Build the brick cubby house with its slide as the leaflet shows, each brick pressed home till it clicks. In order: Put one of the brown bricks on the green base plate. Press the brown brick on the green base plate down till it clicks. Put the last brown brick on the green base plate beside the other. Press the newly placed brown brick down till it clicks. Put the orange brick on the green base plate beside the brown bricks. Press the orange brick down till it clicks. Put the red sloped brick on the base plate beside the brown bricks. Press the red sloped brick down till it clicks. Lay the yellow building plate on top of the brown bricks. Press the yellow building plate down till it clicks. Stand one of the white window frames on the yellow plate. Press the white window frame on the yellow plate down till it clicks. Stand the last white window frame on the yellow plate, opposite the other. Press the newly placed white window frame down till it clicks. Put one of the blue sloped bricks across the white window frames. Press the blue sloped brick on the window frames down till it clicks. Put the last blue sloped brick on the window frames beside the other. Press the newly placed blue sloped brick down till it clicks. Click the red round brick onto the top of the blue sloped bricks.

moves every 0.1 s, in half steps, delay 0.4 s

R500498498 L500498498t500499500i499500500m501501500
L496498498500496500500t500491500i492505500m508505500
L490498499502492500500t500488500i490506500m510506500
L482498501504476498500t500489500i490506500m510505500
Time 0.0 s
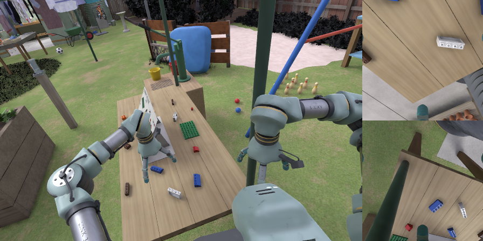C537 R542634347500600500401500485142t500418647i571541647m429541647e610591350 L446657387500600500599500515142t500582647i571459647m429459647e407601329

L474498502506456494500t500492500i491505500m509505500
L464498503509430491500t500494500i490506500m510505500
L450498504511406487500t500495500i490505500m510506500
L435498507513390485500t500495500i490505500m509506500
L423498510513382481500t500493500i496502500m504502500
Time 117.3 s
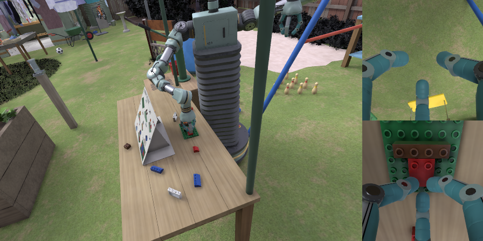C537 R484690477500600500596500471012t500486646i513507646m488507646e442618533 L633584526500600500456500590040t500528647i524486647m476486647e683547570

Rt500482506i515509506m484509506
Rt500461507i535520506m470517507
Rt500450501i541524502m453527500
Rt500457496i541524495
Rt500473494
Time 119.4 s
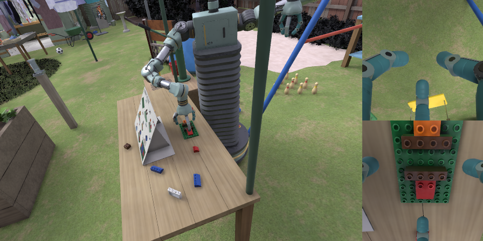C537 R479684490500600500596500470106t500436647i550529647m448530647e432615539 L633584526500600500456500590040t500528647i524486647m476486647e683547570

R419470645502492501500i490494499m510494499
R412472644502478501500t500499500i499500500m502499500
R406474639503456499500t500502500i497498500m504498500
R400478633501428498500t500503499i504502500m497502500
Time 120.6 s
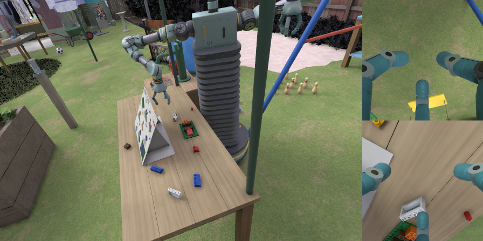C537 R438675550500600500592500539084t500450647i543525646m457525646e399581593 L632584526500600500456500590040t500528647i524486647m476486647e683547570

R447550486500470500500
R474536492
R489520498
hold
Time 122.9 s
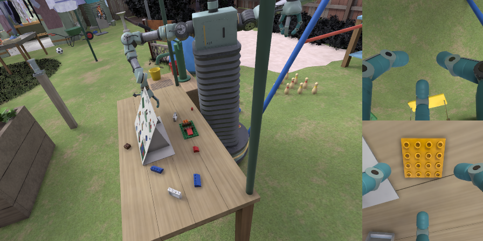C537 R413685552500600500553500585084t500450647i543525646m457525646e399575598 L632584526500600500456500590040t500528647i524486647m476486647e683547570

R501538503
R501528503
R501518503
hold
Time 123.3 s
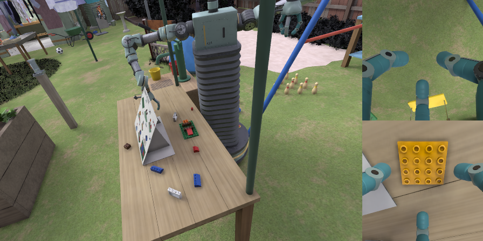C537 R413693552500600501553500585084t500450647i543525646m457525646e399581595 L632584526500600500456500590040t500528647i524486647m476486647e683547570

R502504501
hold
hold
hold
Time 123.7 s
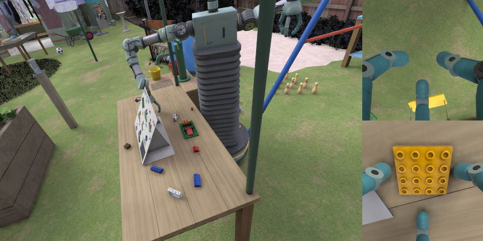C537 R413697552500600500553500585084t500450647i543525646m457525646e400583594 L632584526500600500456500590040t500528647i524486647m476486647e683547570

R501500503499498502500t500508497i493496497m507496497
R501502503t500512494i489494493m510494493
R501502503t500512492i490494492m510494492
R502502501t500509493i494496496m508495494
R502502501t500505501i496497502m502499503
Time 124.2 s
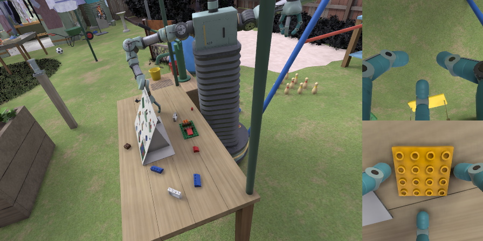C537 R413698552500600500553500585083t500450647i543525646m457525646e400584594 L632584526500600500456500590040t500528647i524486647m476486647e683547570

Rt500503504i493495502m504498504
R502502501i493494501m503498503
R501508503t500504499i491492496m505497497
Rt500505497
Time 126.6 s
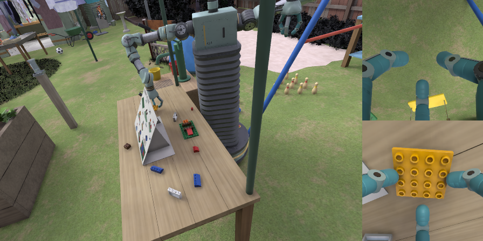C537 R423688556500600499565501576056t500460642i532521641m474515639e399577597 L632584526500600500456500590040t500528647i524486647m476486647e683547570

R600488406498550499500e527596407
R594492400498548499500
R587494392500548500500
R583498387498548499500
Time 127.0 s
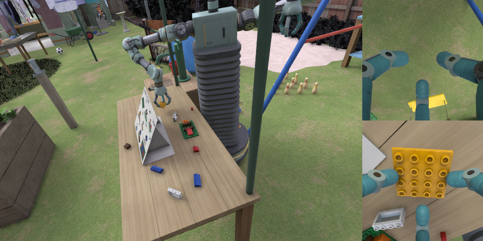C537 R441682551500600499582501557056t500460642i533521641m474515639e400584592 L632584526500600500456500590040t500528647i524486647m476486647e683547569

R578500384498548499500
R575502382498550499500
R571502381498550499500
R567504379498550499500
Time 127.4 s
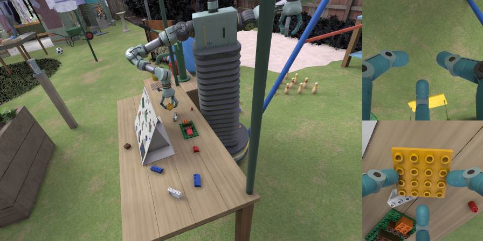C537 R457681534500600498595500532056t500460642i533521641m474515639e406601574 L632584526500600500456500590040t500528647i524486647m476486647e683547570

R565504380498548499500
R559506381498546499500
R552508391498542499500
R542508405498538499500
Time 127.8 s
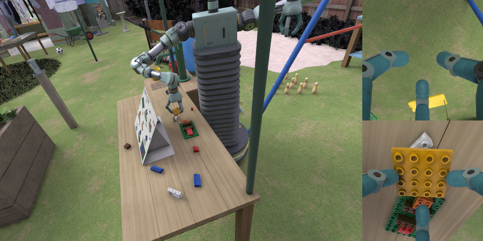C537 R467682518500600498600500510056t500460642i533521641m474515639e413610563 L632584526500600500456500590040t500528647i524486647m476486647e683547570

R530508431498528499500e551510445
R520506453498520499500e536500461
R511504473
hold
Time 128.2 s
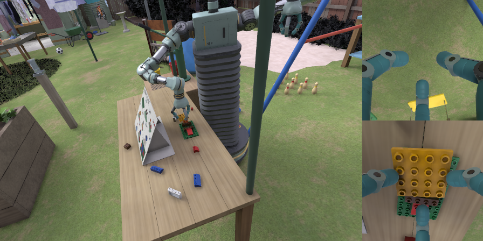C537 R476683500500600498599499485056t500460642i533521641m474515639e425616549 L632584526500600500456500590040t500528647i524486647m476486647e683547570

hold
hold
hold
Ri496491498
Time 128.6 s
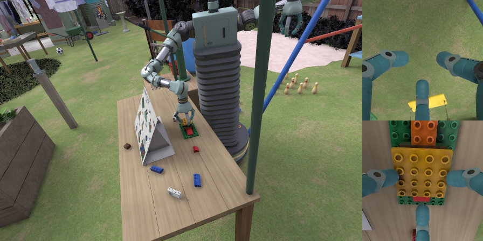C537 R480684490500600497596499472056t500460642i533521641m474515639e431617542 L633584526500600500456500590040t500528647i524486647m476486647e683547570

hold
R498498503
hold
hold
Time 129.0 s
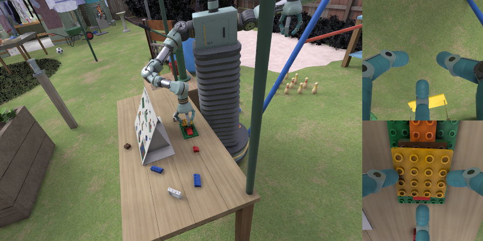C537 R481684490500600497596499471056t500460642i533520641m474515639e431617542 L633584526500600500456500590040t500528647i524486647m476486647e683547570

R498502503499502502500
R499506504496502502500
R501512503
R501516503496500502500
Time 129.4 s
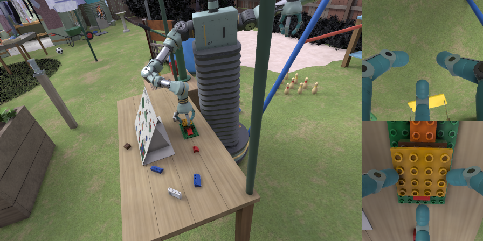C537 R481684490501600497596499472057t500460642i534520641m474515639e431617542 L633584526500600500456500590040t500528647i524486647m476486647e683547570

R501518503
R499518502e506502494
R499516502e503496492
R499512502e502492489
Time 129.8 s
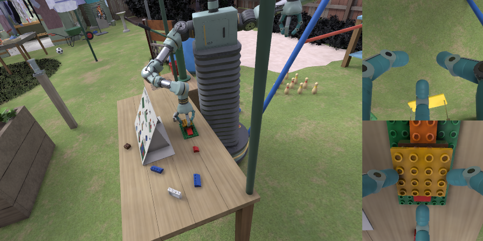C537 R481686490500600496596499471057t500460642i534520641m474515639e431618542 L633584526500600500456500590040t500528647i524486647m476486647e683547570

R499508502
R499506502
R499504502
hold
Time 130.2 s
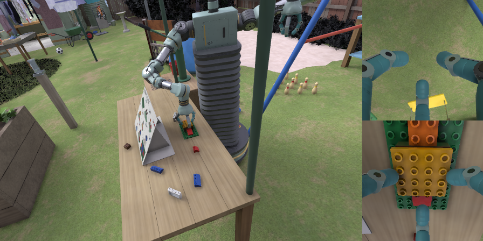C537 R481689490499600495596500471057t500460642i534520641m474515639e432619542 L633584526500600500456500590040t500528647i524486647m476486647e683547570

hold
hold
R501502503
R502502501500502500500
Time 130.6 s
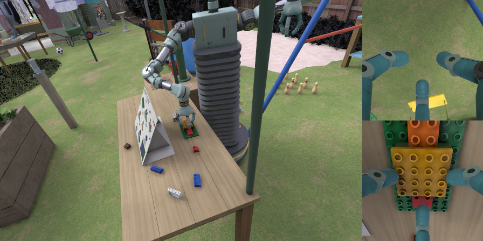C537 R481690490499600495596500471057t500460642i534520641m474515639e432618542 L633584526500600500456500590040t500528647i524486647m476486647e683547570

hold
hold
R502500501
hold
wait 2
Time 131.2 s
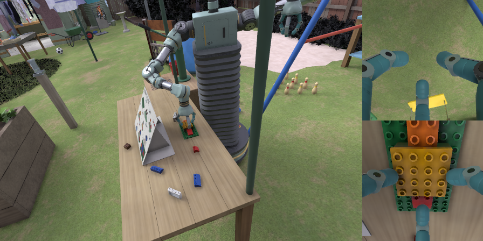C537 R481690490499600495596500470057t500460642i534519641m474515639e432618541 L633584526500600500456500590040t500528647i524486647m476486647e683547570

R502500501t500508498i494494498
R503500499
R503500499
R503500499500502500500
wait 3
R499504502
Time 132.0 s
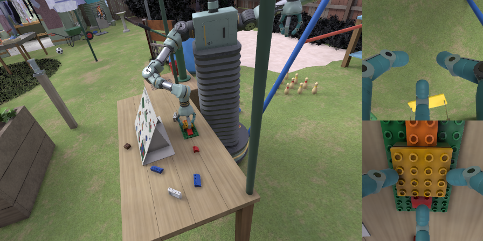C537 R481690489499600495595500470057t500460642i534520641m474515639e433618541 L633584526500600500456500590040t500528647i524486647m476486647e683547570

R499510502
R499516502
R501520503
R501524503
R501526503t500506499i495494499m498501501
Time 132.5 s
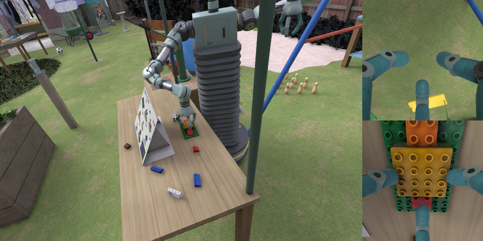C537 R481690489498600496595500470057t500460642i534520641m474515639e433618541 L633584526500600500456500590040t500528647i524486647m476486647e683547570

hold
Rt500507499i492495498m500500499
R498514503
R498508503
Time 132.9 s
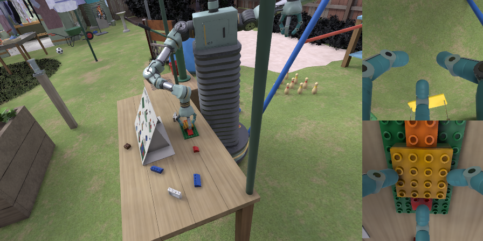C537 R481691489498600496595501469057t500460641i534520640m474515639e434619541 L633584526500600500456500590040t500528647i524486647m476486647e683547570

R499502502
R501498503
R501496503
hold
hold
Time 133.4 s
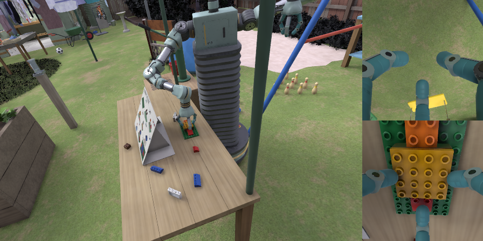C537 R481692489497600496595501470057t500460641i533521640m474515638e434619540 L633584526500600500456500590040t500528647i524486647m476486647e683547569

hold
R498498503t500505499i495495499m500500501
R498496503t500502500i498498500m500500501
R499492502501500498500t500499501i501500501m499500501
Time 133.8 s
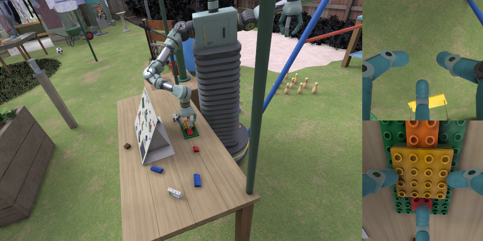C537 R482691489498600496595501470056t500460641i532521640m474515638e434619541 L633584526500600500456500590040t500528647i524486647m476486647e683547570

R499488502t500498502i502501503m498501503
R498484499504498498500t500497503i503502504m497502504
R498482499507498497500t500496504i504502505m496503506
R499482497507498497500t500494504i507502504m490506506
R500484500506498499500t500495502m490506504
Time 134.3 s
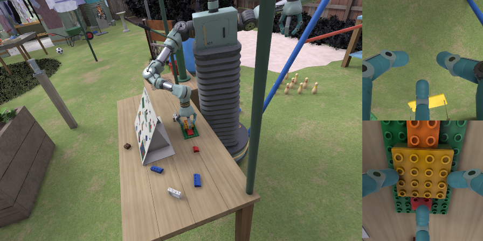C537 R482691489499600496595500470057t500460642i533522641m474515639e433619541 L633584526500600500456500590040t500528647i524486647m476486647e683547570

R500490500i503500501m492505501
Rm495503500
Ri501499500
hold
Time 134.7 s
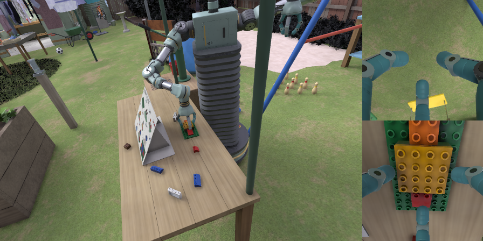C537 R482689489500600499596500471072t500454647i539525646m466520646e433618540 L633584526500600500456500590040t500528647i524486647m476486647e683547570

hold
Rt500508494i493496494m507495493
R498498503t500512490i489494490m510494489
R498498506t500512489i489494488m511493487
R497498508t500513491i490494491m510495492
R497498508501500498500t500505500i501500502m500500502
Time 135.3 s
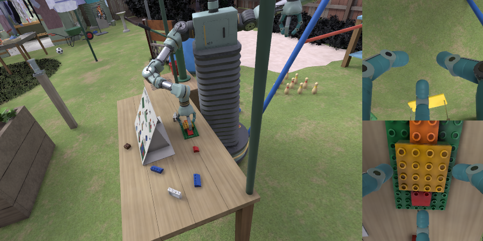C537 R482688489500600500596500471079t500452647i541524647m459524647e433617539 L633584526500600500456500590040t500528647i524486647m476486647e683547570

Rt500496504i499499498m502499499
R497498505t500499500i498499498m502499498
R497498505t500500495i497499496m502499497
Rt500505495i497499499m502499499
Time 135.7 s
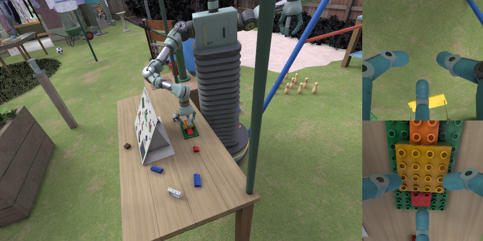C537 R482688489500600500596500471049t500467635i528516634m472516634e433617539 L633584526500600500456500590040t500528647i524486647m476486647e683547570

hold
R499502504i498499500
R499508504t500501500
R501514503t500501500
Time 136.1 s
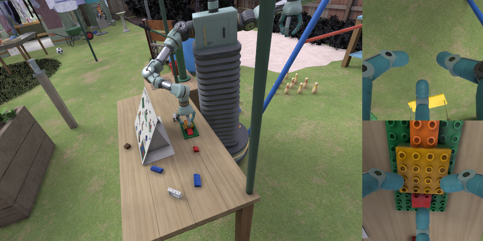C537 R481688490500600500596500471045t500468635i526515633m474515633e433617540 L633584526500600500456500590040t500528647i524486647m476486647e683547570

R499518502t500501500
R499518502
R499518502
R499518502
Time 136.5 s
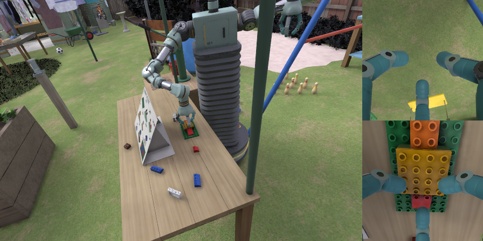C537 R481688490500600500596500471041t500471633i524514633m476514633e433617540 L633584526500600500456500590040t500528647i524486647m476486647e683547570

R499518502
R499520502
R499524502
R499528502t500500501
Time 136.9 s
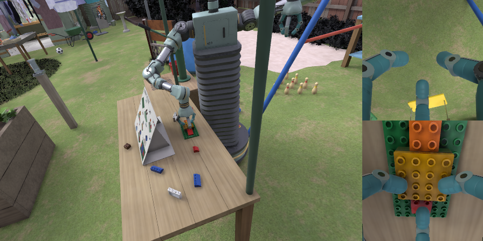C537 R481692490500600500596500471040t500472633i524514632m476514633e434619541 L633584526500600500456500590040t500528647i524486647m476486647e683547570

R499532502t500499502i503501503
Rt500499502i502500502m501499499
R499530502
hold
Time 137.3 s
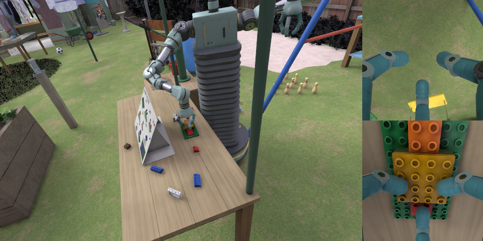C537 R481693490501600500596500471039t500472631i522513630m476514633e434619541 L633584526500600500456500590040t500528647i524486647m476486647e683547570

hold
hold
R498522503
R498516503
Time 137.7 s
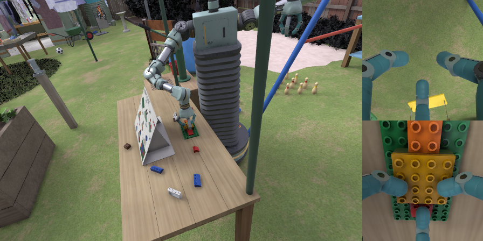C537 R481693490500600500596500471038t500473629i523513629m476514632e435620540 L633584526500600500456500590040t500528647i524486647m476486647e683547569

R498512503
R498506503
R498502503
R498496503
R499488502
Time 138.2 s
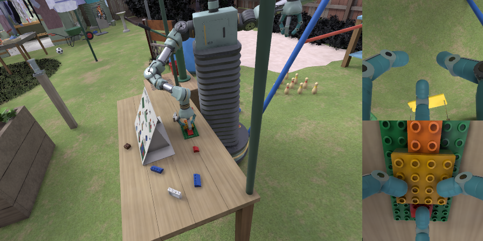C537 R481693490500600501596501471038t500473629i523513628m476513632e435620540 L633584526500600500456500590040t500528647i524486647m476486647e683547569

R499480502
R501472503i501501501
R499466504t500500501i500500501m500500501
R499472504i500500501
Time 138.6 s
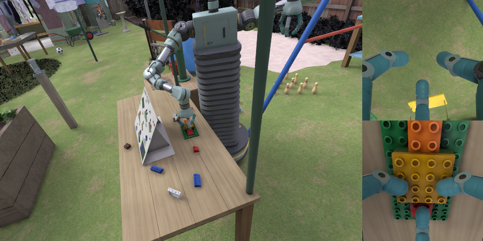C537 R481693490500600500596500471037t500473630i522513630m476513632e434620540 L633584526500600500456500590040t500528647i524486647m476486647e683547570

hold
hold
hold
hold
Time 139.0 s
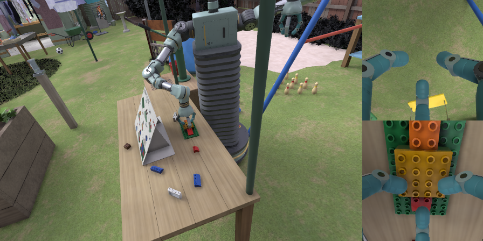C537 R481689490500600500596500471039t500472633i524514632m476513632e433618540 L633584526500600500456500590040t500528647i524486647m476486647e683547570

Rt500498502i502501502m498501502
Rt500488509i512507510m488507510
Rt500467515i529517515m471517515
Rt500456512i538522512m462522512
Rt500461503i533519503m467520503
Rt500478498
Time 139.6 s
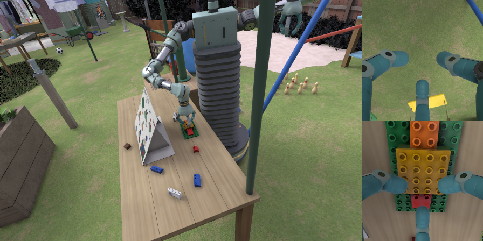C537 R481688490500600500596500471040t500472633i524514633m476514633e433617540 L633584526500600500456500590040t500528647i524486647m476486647e683547570

Rt500491498i509505498m491505498
Rm496502499
hold
Rt500499500
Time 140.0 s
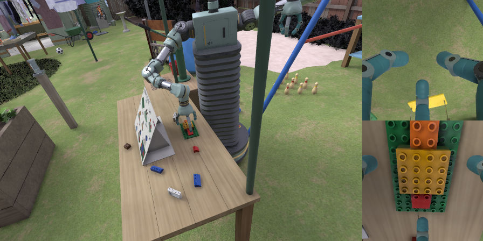C537 R481688490500600500596500471128t500427649i562536649m438536649e433617540 L633584526500600500456500590040t500528647i524486647m476486647e683547570

R499492502t500511500i492496500m507496500
R498482503500498500500t500513500i489494500m510494500
R493468514500484500500t500511500i490495500m510494500
R483456532500462500500t500507500i491495500m509495500
R470452559500434500500t500506500i491494500m509494500
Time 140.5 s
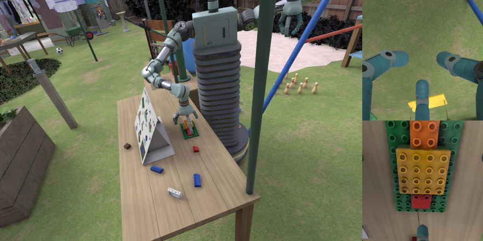C537 R481688490500600500596500471142t500418647i571541647m429541647e433617540 L633584526500600500456500590040t500528647i524486647m476486647e683547570

R452458588500408500500t500505500i491494500m509494500
R442474611500390500500t500505500i491495500m509495500
R435490625500380500500t500506500i496498500m504498500
R436504623500382500500t500508500i496498500m504498500
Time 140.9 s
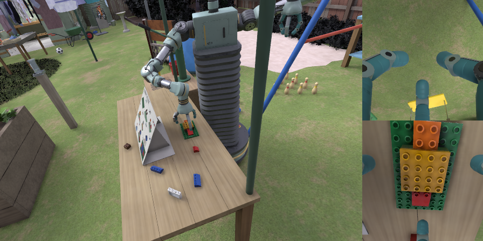C537 R481685492500600500597500477120t500432647i559534647m441534647e431615541 L633584526500600500456500590040t500528647i524486647m476486647e683547570

R443510613501394498500t500508500i497498500m503498500
R453510591501414498500t500502500i492495500m509495500
R467506567503436499500i498499500m502499500
R478504543502458501500t500502500
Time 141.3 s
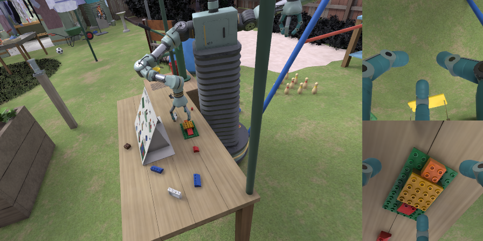C537 R473680505500600500596500527099t500439647i548528647m451528647e419607549 L632584526500600500456500590040t500528647i524486647m476486647e683547570

Rt500506499i494497499m506497499
Rt500513499i483490497m517490497
Rt500500499i502501500m498501500
Rt500496500
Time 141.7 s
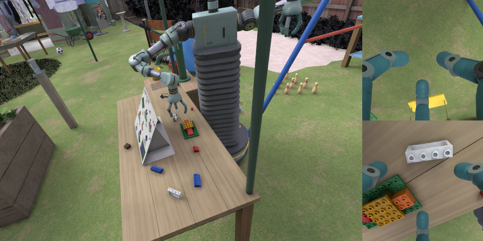C537 R465682520500600500571500570087t500445647i543525647m457525647e411602561 L632584526500600500456500590040t500528647i524486647m476486647e683547570

hold
hold
hold
R501508503
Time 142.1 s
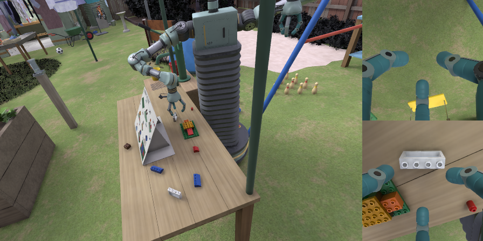C537 R464682523500600500564500577068t500453646i535520646m465520646e410601562 L632584526500600500456500590040t500528647i524486647m476486647e683547570

R502520501498500499500
R502536501
R502546501498498499500
R502548501e511520491
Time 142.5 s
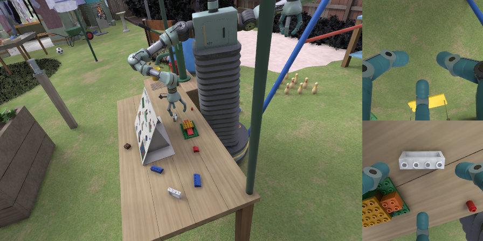C537 R464682523500600501564500577088t500448646i545526647m455526647e410601562 L632584526500600500456500590040t500528647i524486647m476486647e683547570

R499546502
R499536502
R499528502
R501518503
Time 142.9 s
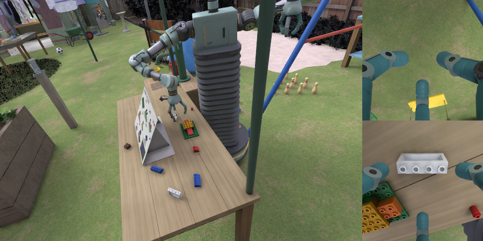C537 R464687523500600500564500577088t500448646i545526647m455526647e411603562 L632584526500600500456500590040t500528647i524486647m476486647e683547570

R501510503
hold
hold
R500500500
